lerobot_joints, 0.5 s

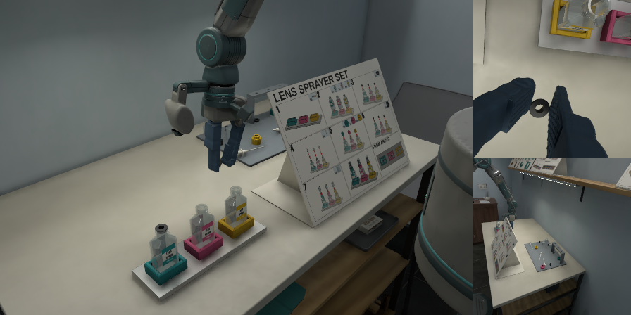R joints -18 52 99 18 30 14, 552 216 112, -5 15 -99, 20 97 14, 20. Torso joints 321. Base. Camera 2 714 532, 61 -63 -48, -72 -70 -1
{"j1.pos": -18.4, "j2.pos": 51.9, "j3.pos": 99.0, "j4.pos": 18.4, "j5.pos": 30.4, "j6.pos": 13.6, "grip.pos": 22, "t1.pos": 321.5, "forward.pos": 0.0, "left.pos": 0.0, "turn_left.pos": 0.0}

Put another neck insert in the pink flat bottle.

{"j1.pos": -29.2, "j2.pos": 45.2, "j3.pos": 106.0, "j4.pos": 31.6, "j5.pos": 29.2, "j6.pos": 8.0, "grip.pos": 21, "t1.pos": 321.5, "forward.pos": 0.2, "left.pos": 0.0, "turn_left.pos": 0.0}
